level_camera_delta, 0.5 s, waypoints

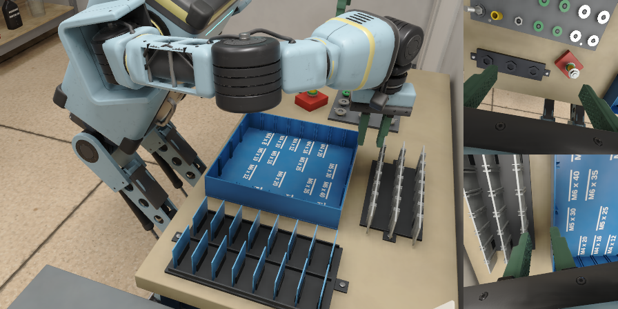R 282 509 731, -1 100 0, -99 -1 17, 26. L 295 386 1159, 0 100 0, -34 0 -94, 110. Base. Camera 631, 0 60 80, 100 0 0

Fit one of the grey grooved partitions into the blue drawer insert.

R530548491499522499500 L500500500 B500500500
